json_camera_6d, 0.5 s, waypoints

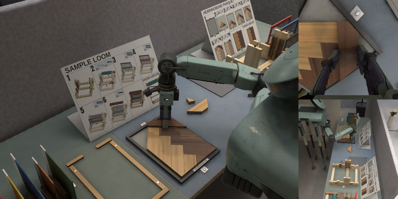R 65 82 1218, -1 86 51, 4 -51 86, 43. Base. Camera 1677, 0 -79 -62
{"arm": {"position": [0.065, 0.082, 1.218], "rotation": [-0.999, -0.026, 0.033, 0.041, -0.508, 0.860], "gripper": 0.043}, "base": [0.000, 0.000, 0.000]}

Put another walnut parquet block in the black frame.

{"arm": {"position": [0.066, 0.084, 1.220], "rotation": [-0.999, -0.026, 0.032, 0.041, -0.509, 0.860], "gripper": 0.059}, "base": [0.000, 0.000, 0.000]}
